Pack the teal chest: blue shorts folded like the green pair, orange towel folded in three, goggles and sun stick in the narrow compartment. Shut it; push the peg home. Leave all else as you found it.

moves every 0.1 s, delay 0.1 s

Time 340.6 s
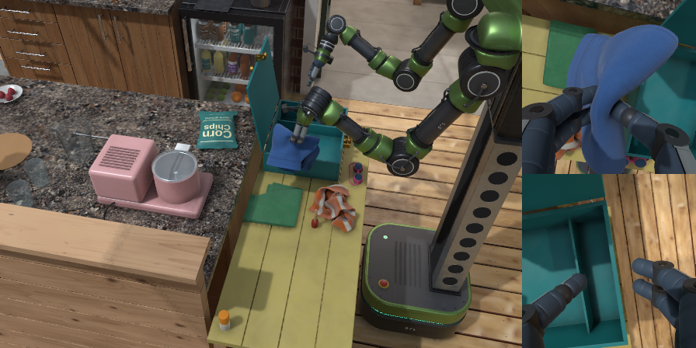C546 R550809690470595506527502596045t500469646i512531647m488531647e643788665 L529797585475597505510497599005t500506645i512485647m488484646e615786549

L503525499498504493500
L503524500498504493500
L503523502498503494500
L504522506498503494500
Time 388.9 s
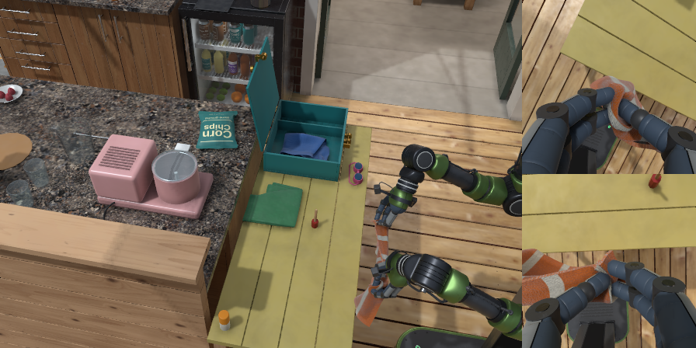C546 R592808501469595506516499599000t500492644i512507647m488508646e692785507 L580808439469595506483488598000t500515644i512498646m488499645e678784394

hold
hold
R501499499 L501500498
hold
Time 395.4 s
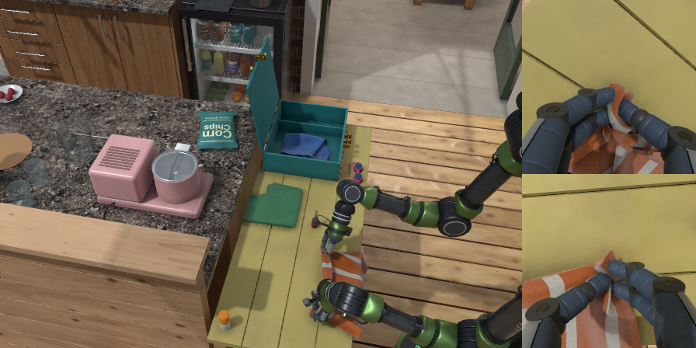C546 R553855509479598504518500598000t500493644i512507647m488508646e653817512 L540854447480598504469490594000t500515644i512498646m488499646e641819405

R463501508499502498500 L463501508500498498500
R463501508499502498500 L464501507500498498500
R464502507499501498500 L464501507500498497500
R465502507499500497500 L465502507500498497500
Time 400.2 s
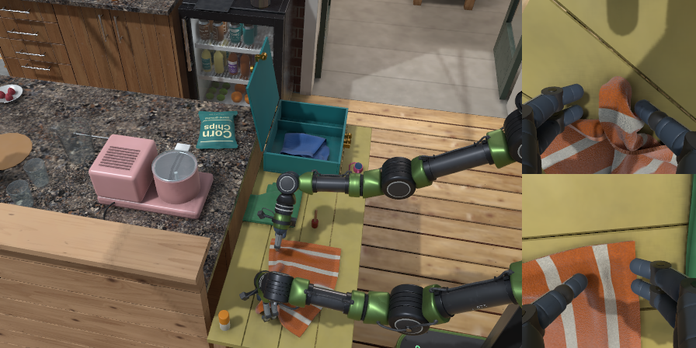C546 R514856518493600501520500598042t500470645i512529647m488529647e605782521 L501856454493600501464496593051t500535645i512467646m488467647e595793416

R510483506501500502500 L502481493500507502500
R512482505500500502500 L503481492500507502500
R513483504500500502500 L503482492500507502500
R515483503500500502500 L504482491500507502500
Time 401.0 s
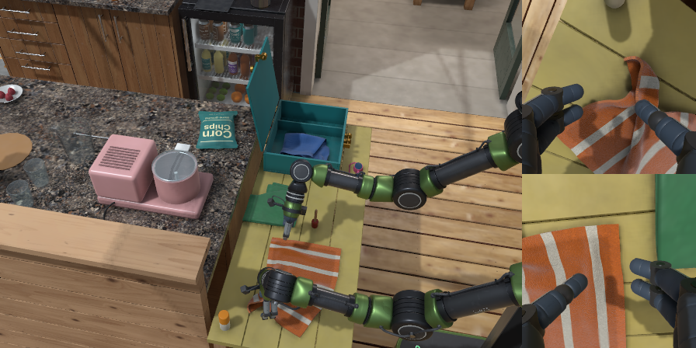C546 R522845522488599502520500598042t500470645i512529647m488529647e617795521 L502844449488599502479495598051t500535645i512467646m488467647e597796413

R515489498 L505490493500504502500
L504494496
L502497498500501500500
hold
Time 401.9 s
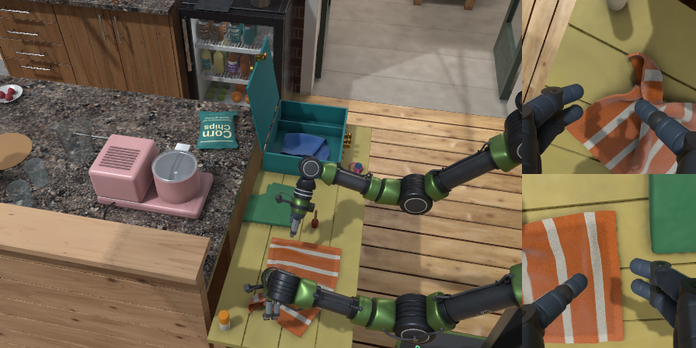C546 R527841521486599502520501598042t500470645i512529647m488529647e622799520 L504840447487599502485495599051t500535645i512467646m488467647e598797411

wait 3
L501499500
hold
R501499499 L502499500500501500500
R500499495500502499500 L507500501500505499500
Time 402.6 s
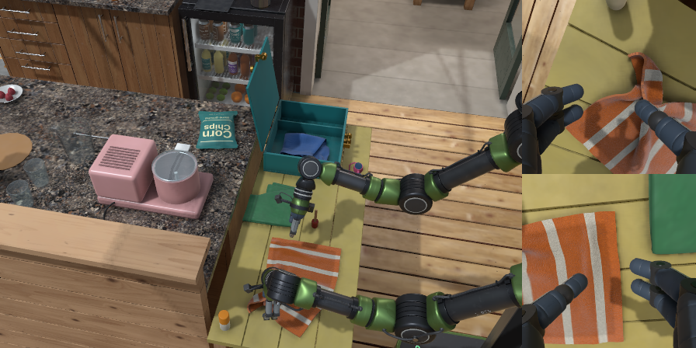C546 R526842521486599502520501598042t500470645i512529647m488529647e622799520 L504840447487599502485495599051t500535645i512467646m488467647e598797411

R499500490500503498500 L513501502499510498500
R497501486499505498500 L519502502498515497500
R497503484499505497500 L521504502498518496500
R496505484499506497500 L522507502498519496500
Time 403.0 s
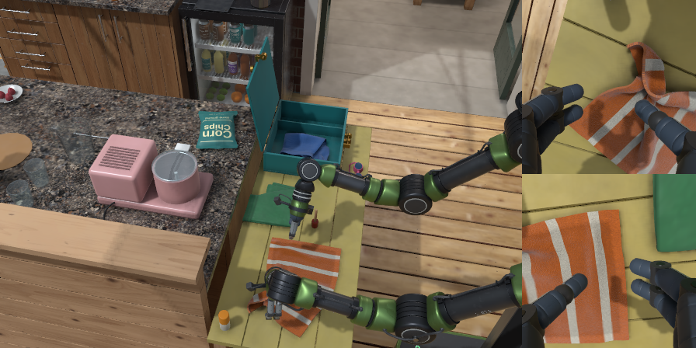C546 R526842519488599502523500597042t500470645i512529647m488529647e621799519 L507841447489599503494497600051t500535645i512467646m488467647e599798411

R496507483499506497500 L522509503498520495500
R495509483499506497500 L522512503498521495500
R495511483499506496500 L521513503497521495500
R495513484499506496500 L521516502498521495500
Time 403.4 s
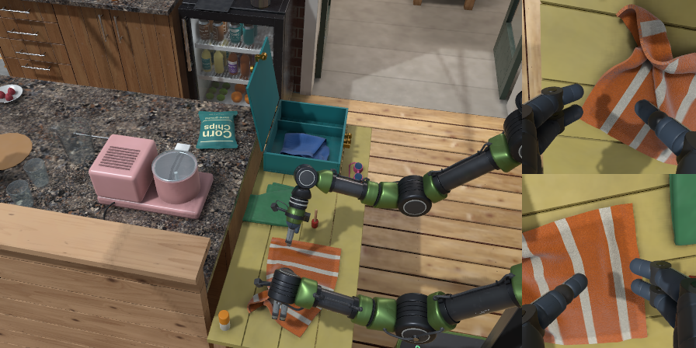C546 R524845513492600502530501596042t500470645i512529647m488529647e619797517 L514844448494600502518499598051t500535645i512467646m488467647e599798412

R495515484499505497500 L520517502498519496500
R495519485499504497500 L518521502499517497500
R495524486499502498500 L517525502499514499500
R495527488499501498500 L515528501499511500500
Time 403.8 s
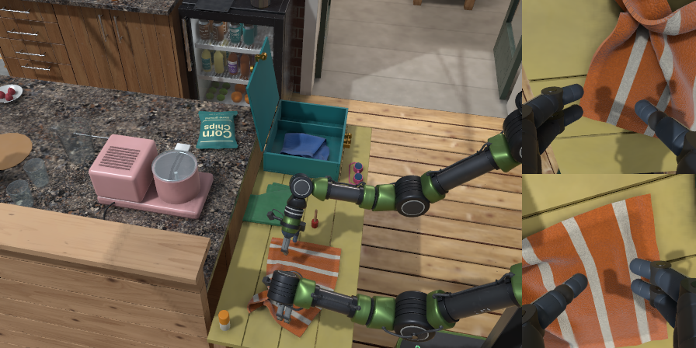C546 R522850507497600501536500593042t500470645i512529647m488529647e616795514 L521850449499600501541500591051t500535645i512467646m488467647e599797413

R495527490 L512528501500509500500
R497519493500500499500 L508519500500506500500
hold
hold
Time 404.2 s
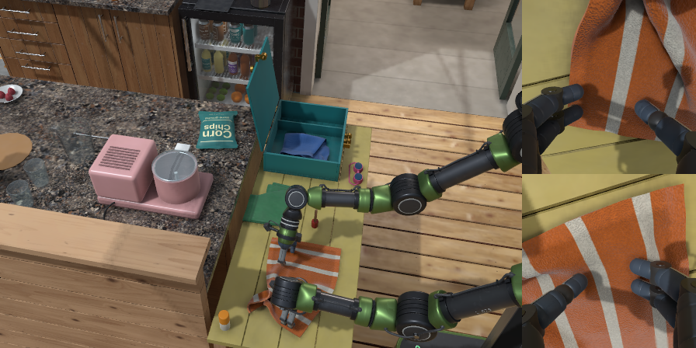C546 R520859504500600500536500593042t500470645i512529647m488529647e613791513 L525860449500600500551500586051t500535645i512467646m488467647e600799414

hold
hold
hold
hold
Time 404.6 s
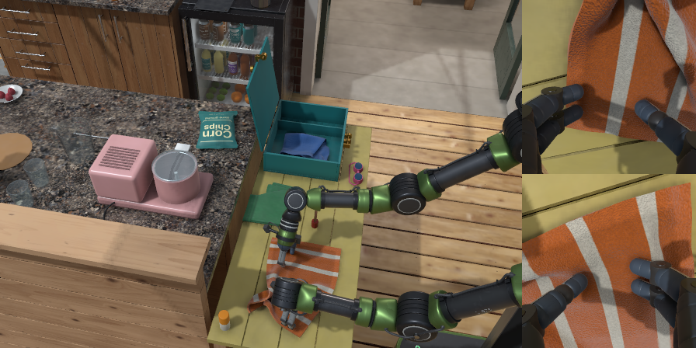C546 R520860503500600500536500593042t500470645i512529647m488529647e612791513 L525860449500600500552500585051t500535645i512467646m488467647e601799414

hold
R502500500 L501500500
R502501500 L501501500
L501502500
R501501500 L501502500
R501501500 L501502500
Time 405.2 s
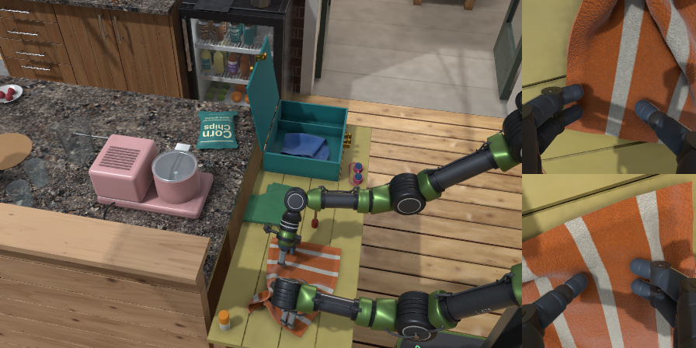C546 R520861503500600500536500593042t500470645i512529647m488529647e612791513 L525861449500600500552500585051t500535645i512467646m488467647e601799414

R501501500 L501503500
R501501500 L501503500
R501501500 L501503500
L501502500
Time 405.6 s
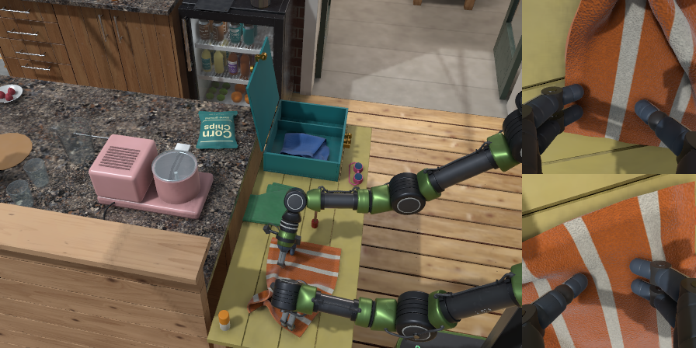C546 R520861503500600500536500593042t500470645i512529647m488529647e612791513 L525862449500600500552500585051t500535645i512467646m488467647e600799414

R502501500 L501502500
R501501500 L501502500
R501502500 Lt500499500
R501502500 Lm500501500
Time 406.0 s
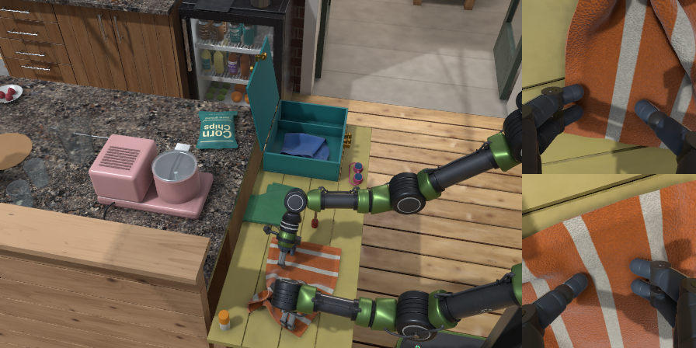C546 R520862503500600501536500593042t500470645i512529647m488529647e612790513 L525862449500600500552500585051t500535645i512467646m488467647e600798414

hold
Li500500501
L502501500
Rm500499500
Rt500500501
Ri500501500
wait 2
L503502499500499499500
L506502498500497499500
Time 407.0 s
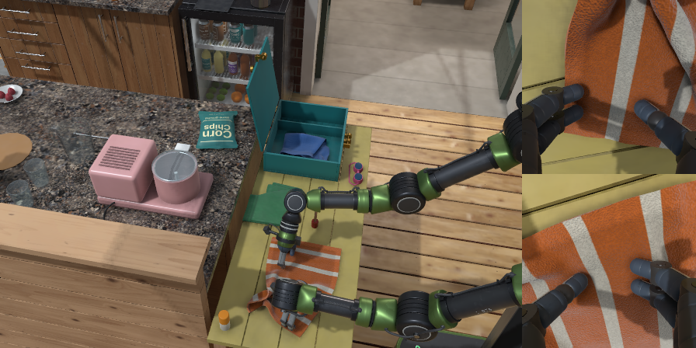C546 R520862503500600501536500593042t500470646i512529646m488529647e611790513 L525862449499600500552501585050t500534645i512467647m488467646e600798414

L509502496500495499500
R501500500 L512502495500494500500
L513502494501493500500t500500501
Rt500500499 L514502494501493499500m500500501
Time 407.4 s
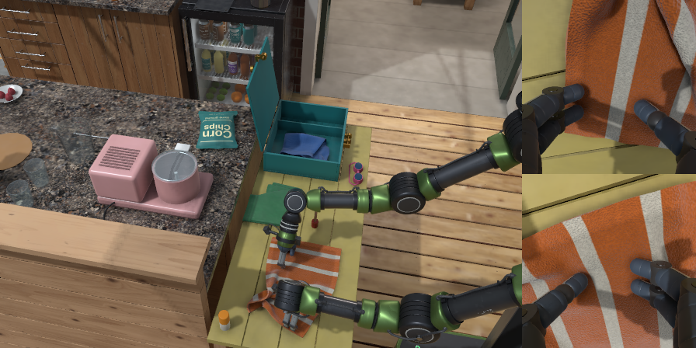C546 R520862503500600500536500593042t500470646i512529646m488529647e611790513 L527862449499600500548501588049t500534645i512467647m488467646e603801413

L514502493500493499500i500499500
L515502493500492499500
L515502493500492499500m500499500
L515502493500492499500
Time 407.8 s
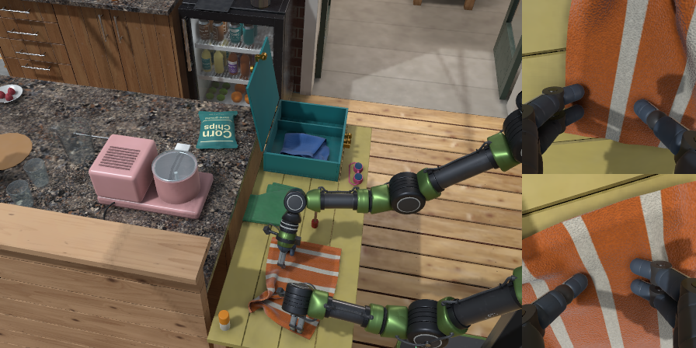C546 R520862503500600501536500593042t500470645i512529646m488529647e611790513 L531862447499600500540500591049t500534646i512467647m488468647e609805411

L515503493500492499500t500500499
L515502494500492499500
R501501500 L515502494500492499500i500499500
Rt500500501 L515502494501492499500
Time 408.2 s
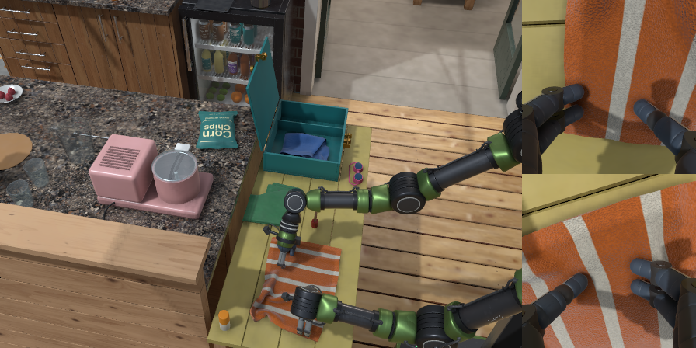C546 R520862503500600501536500593042t500470645i512529646m488529647e611790513 L535862444500600500531500595049t500534645i512467647m488467647e615809409

L514502494501492499500
R502500500 L513502494500492499500
L512502494500493500500t500501500
L512502494500494500500m500499500
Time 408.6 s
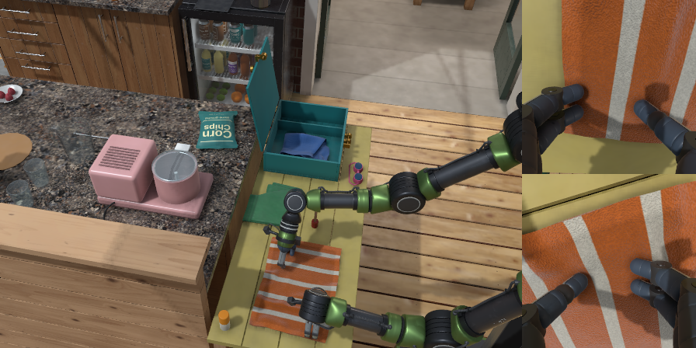C546 R520862503500600501536500593042t500470646i512529646m488529647e611790513 L540862443500600500523500597049t500534645i512467646m488467647e620812408

L510502495500495500500
Rm500501500 L507502497
Ri500500501
hold
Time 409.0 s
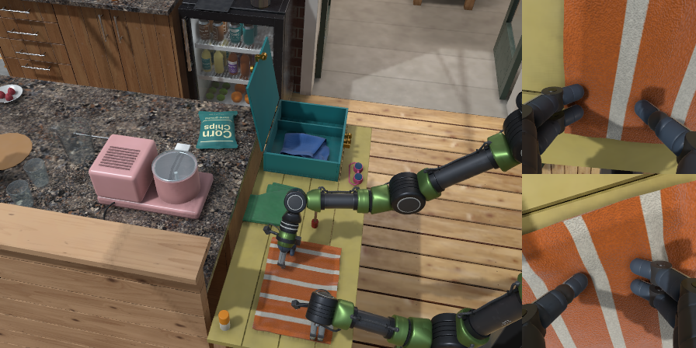C546 R520862503500600501536500593042t500470646i512529646m488529647e611790513 L543862441500600500517500599050t500534645i512467646m488467646e624814407

hold
R501498500 L502500500t500500501
R501492500e497488501 L502493500e498491500
R501483500e497479501 L502484500i500499501e498482500
R501473500t500500499e498473500 L502473500e498474500
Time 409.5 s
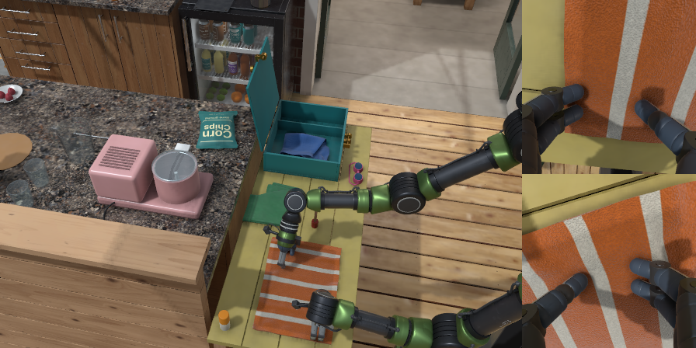C546 R520862503500600501536500593042t500470646i512529647m488529646e611790513 L543862441500600500516500599051t500535646i512467646m488467646e625814407

R502467499i500500499e499472500 L502468499e497472500
R503469499m500499500e499472500 L502469499t500500499i500501499e497472500
R502471500e498471501 L501471500m500501500e497472500
R502475500e497470501 L501476500e497473500
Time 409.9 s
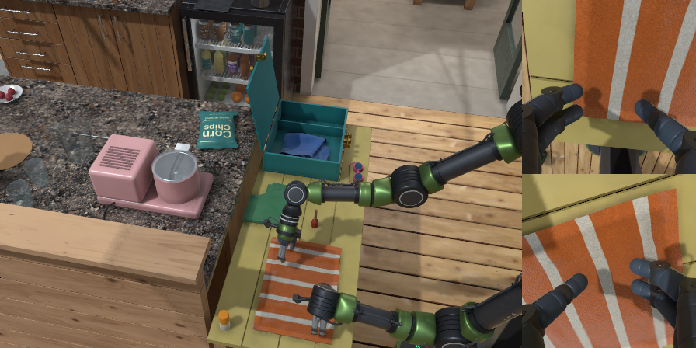C546 R520852503500600500536500593042t500470645i512529647m488529646e612781513 L543852441500600500516500599051t500535646i512466647m488467647e625805407

R501482500e495471501 L500482500e498475500
L501491500
hold
hold
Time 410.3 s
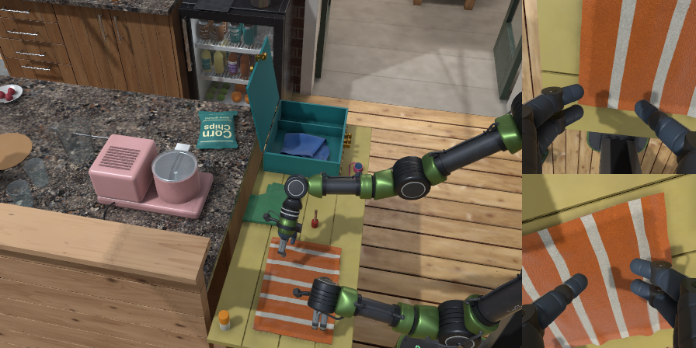C546 R520845503500600501536500593042t500470645i512529646m488529646e611773513 L543845441500600500516500599050t500535645i512467646m488467647e625797407

R501498500
hold
hold
R515498496t500501500i500499500m500499500 L499499499t500495500i500504500m500505500
R529497492t500505499i500496499m500496499 L497499499500501500500
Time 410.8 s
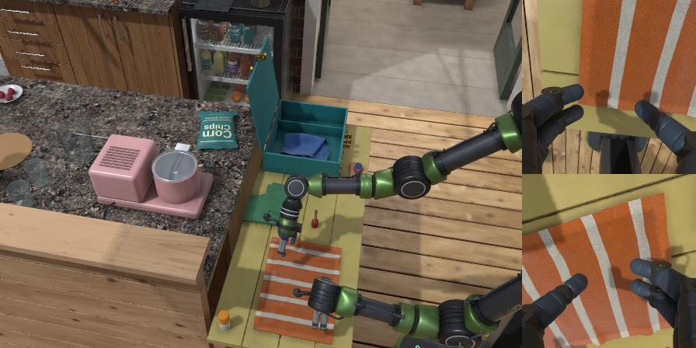C546 R520845503500600501536500593042t500470645i512529646m488529646e611773513 L543845441500600500516500599050t500535645i512467646m488467647e625796407

R541497488500499500500t500501500i500499500m500499500 L495499498i500504500
R544496485t500505499i500496499m500496499 L495499498t500497500m500503500
R546497482499499500500t500498501i500501501m500502501 L494499498500501500500t500491498i500507499m500507498
R546498480499499499500 L494500499500502500500t500498500i500501500m500502500
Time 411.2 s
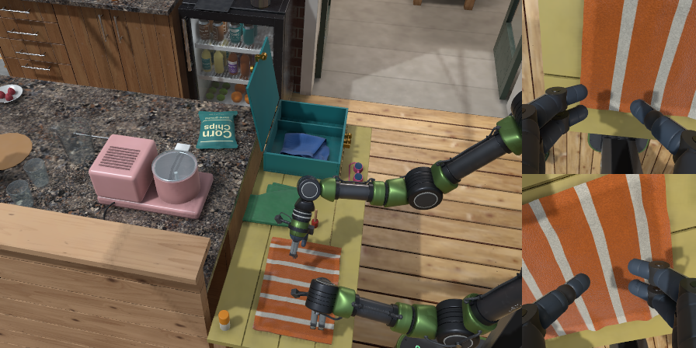C546 R531844500499600501536500593037t500473645i512527646m488526646e624784511 L541846440500600500517500599041t500530645i512471646m488472647e623796407

R546498477 L494500499t500501500m500499500
R546498475500498499500i500501500m500501500 L495500499500502500500t500504501i500498501
R546499473 L495500499
R545499471 L496501499500502501500
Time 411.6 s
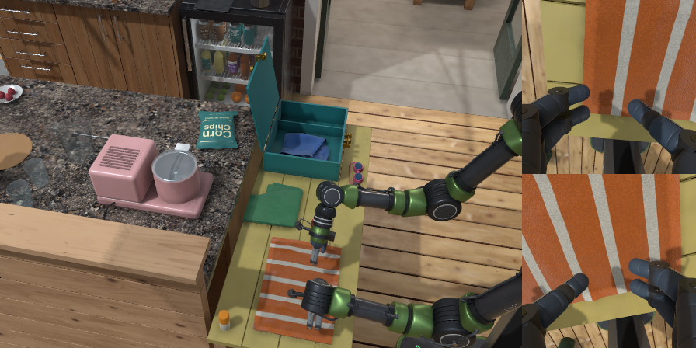C546 R547844492500600500534500594040t500471645i512528647m488528647e639794508 L539846440501600500519500598038t500528645i512473646m488474646e620795407

R543500470500499500500 L496501500
R541500469 L497501500500502500500
R538501467 L497501501
R536502464499499500500 L497501501
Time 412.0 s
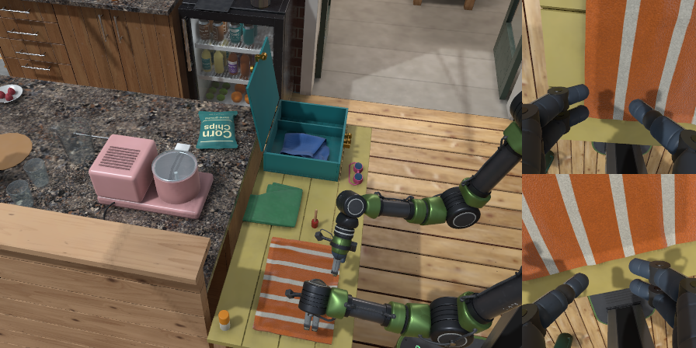C546 R562844482499600500533500594040t500471645i512528647m488528647e653799506 L537846440500600500521500598039t500529645i512472647m488473646e619794407

R533504461499498499500 L498501502500501500500
R531506459 L499502502
R529507457 L499502502500501501500
R526507455500499500500 L499502502500501501500
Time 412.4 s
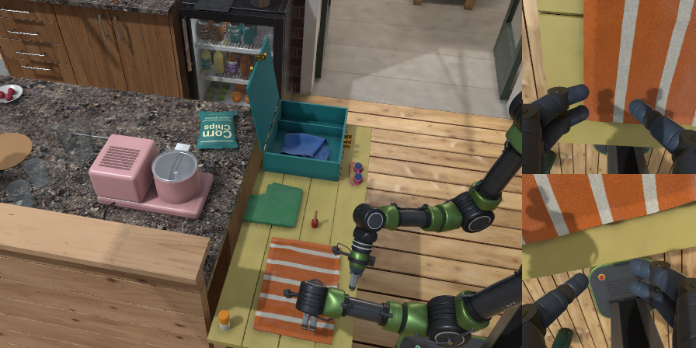C546 R573845469500600500531500595040t500471645i512528647m488528647e663802504 L536847440501600500522500597039t500529645i512472647m488473646e617793407

R523508455 L499502502
R520508456 L500502502500501500500
R518508458499499500500 L500502502
R515507462 L501502502500501500500
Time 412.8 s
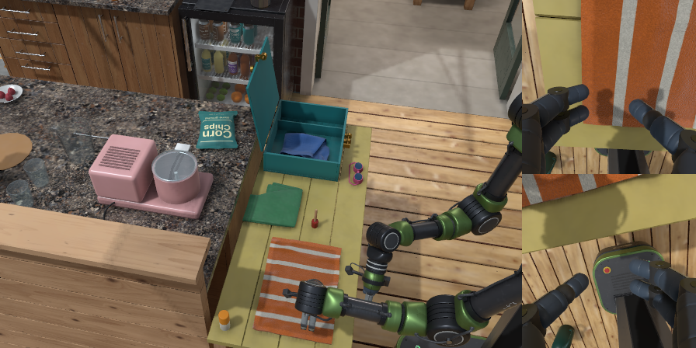C546 R582848454500600500531500595040t500471645i512528647m488528647e667802502 L536848441500600500523500597039t500529645i512472647m488473646e616793408

R510504474 L501501502
hold
hold
hold
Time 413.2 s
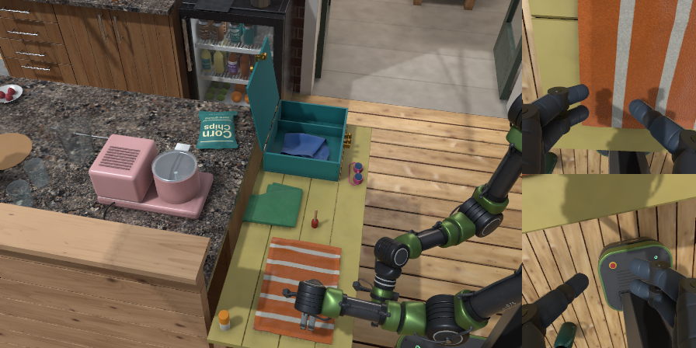C546 R585850443500600500530500595040t500471645i512528647m488528647e667802500 L535849441500600500524500597039t500529645i512472647m488473646e616792408

hold
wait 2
L501498501
hold
hold
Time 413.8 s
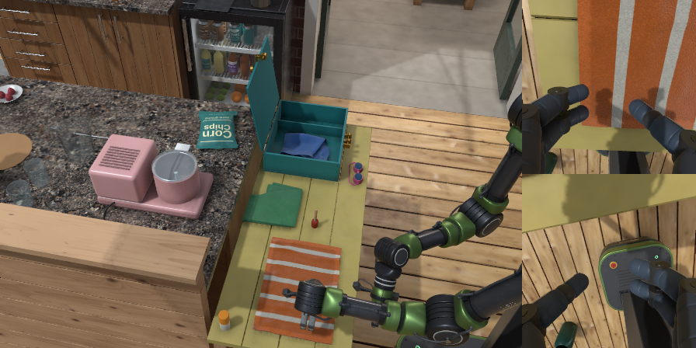C546 R585850443500600499530501595040t500471645i512528647m488528647e667802500 L535849442500600500524500597039t500529645i512472647m488473646e616792408

hold
B501500500
B507500500
B518501500
B530502500
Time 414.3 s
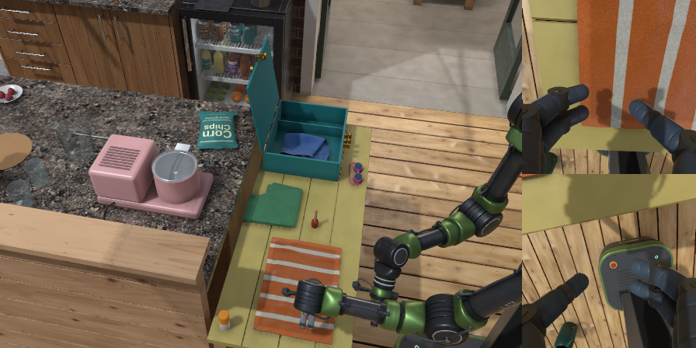C546 R584849443500600499530501595040t500471645i512528647m488528647e666802501 L534848442500600500524500597039t500529645i512472647m488473646e615792408

B540503500
R496502501 B547503500
B550503500
B547503500
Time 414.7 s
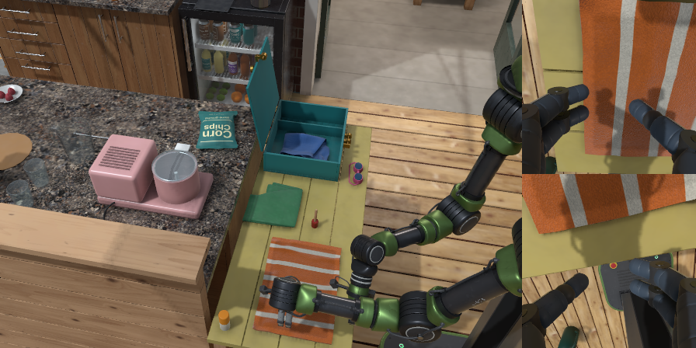C546 R566850446500600499530500595040t500471645i512528647m488528647e650802502 L516849444500600500524500597039t500529645i512472647m488473646e599792410

L503498500 B541503500
B532502500
B521501500
B509500500
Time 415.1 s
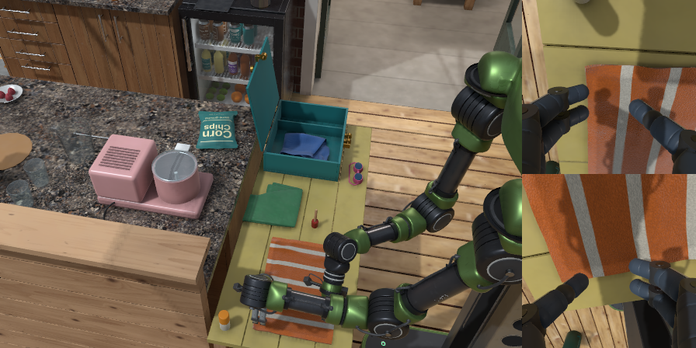C546 R549850448500600499530501595040t500471645i512528647m488528647e632802505 L499849446501600500524500597039t500529645i512472647m488473646e582792412

hold
hold
hold
hold
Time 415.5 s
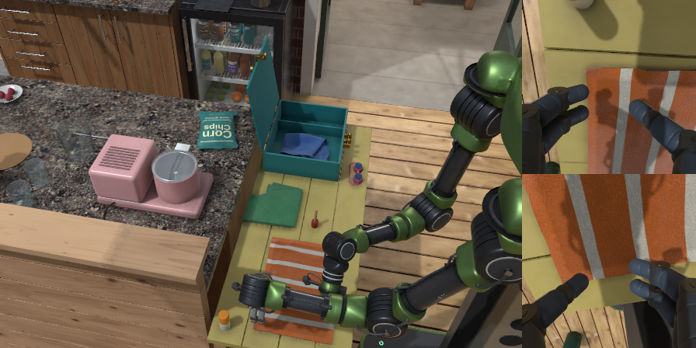C546 R549850448500600499530501595040t500471645i512528647m488528647e630802505 L499848446500600500524500597039t500529645i512472647m488473646e580793413

hold
hold
hold
hold
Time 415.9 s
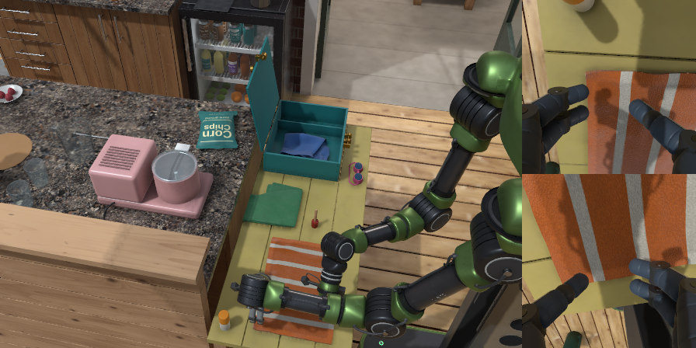C546 R548850448500600499530501595040t500471645i512528647m488528647e630802505 L498849447500600500524500597039t500529645i512472647m488473646e579792413

hold
hold
hold
hold
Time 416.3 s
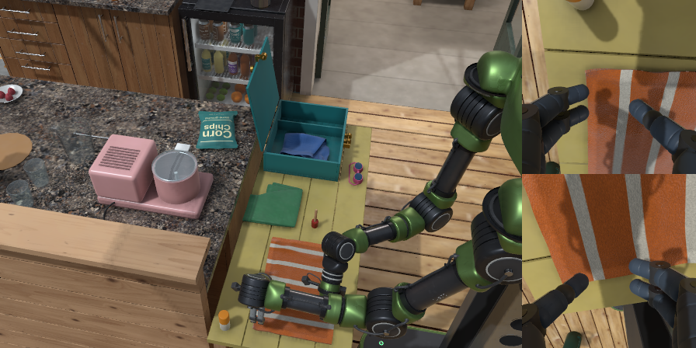C546 R549850448500600499530501595040t500471645i512528647m488528647e630802505 L499849446500600500524500597039t500529645i512472647m488473646e579792413

R500503494 L501504500
R500506487 L502509499
R500510482 L503514499
R499513480 L502516499
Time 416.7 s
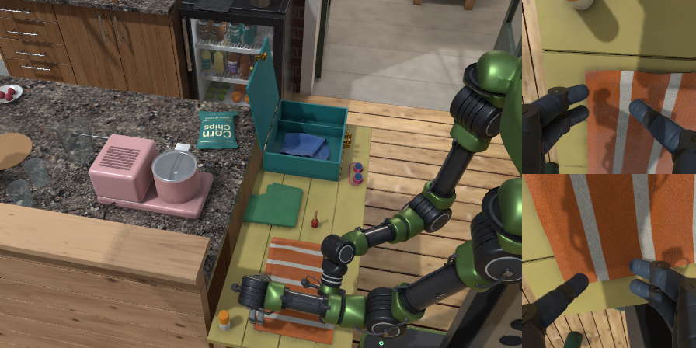C546 R548851446500600499530500595040t500471645i512528647m488528647e629802505 L499851446500600500524500597039t500529645i512472647m488473646e579792413

R499516481 L502517499
R500517482 L502518499
R500517484 L503518499
R500516487 L503516499
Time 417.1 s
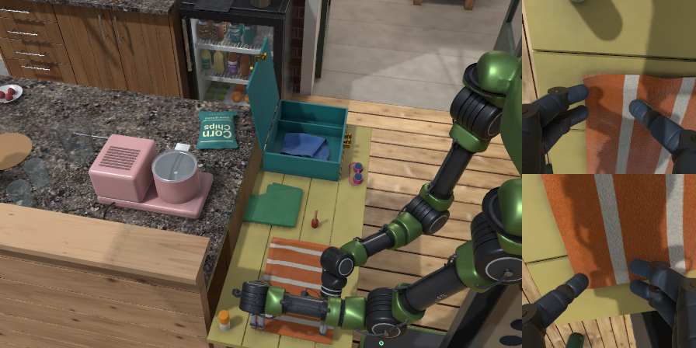C546 R548857439500600500530500595040t500471645i512528647m488528647e627801502 L499857446500600500524500597039t500529645i512472647m488473646e579792413

R500511492 L503510500
L501504500
R501501499
hold
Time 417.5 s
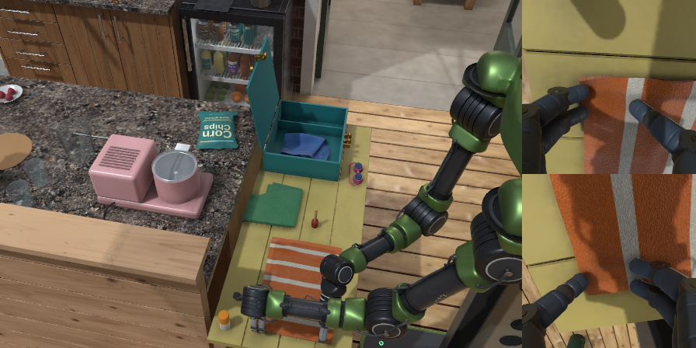C546 R547861436500600500530500595040t500471645i512528647m488528647e625801500 L500861446500600500524500597039t500529645i512472647m488473646e579792413

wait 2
R501500501 L501501501
R501502501 L501503501
R501503501501500500500 L501504501
R501504500 L501503500
